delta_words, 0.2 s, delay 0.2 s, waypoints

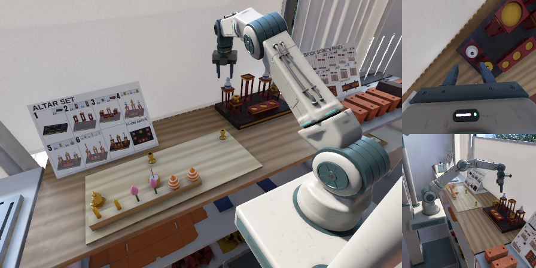R 99 369 972, 4 98 17, 97 0 -25, 51. Base. Camera 587, -4 60 80, 100 6 0

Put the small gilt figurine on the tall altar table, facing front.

R left 69 down 7 near 79 tipnear 6 ccw 1 tipleft 1 close 3 B500500500
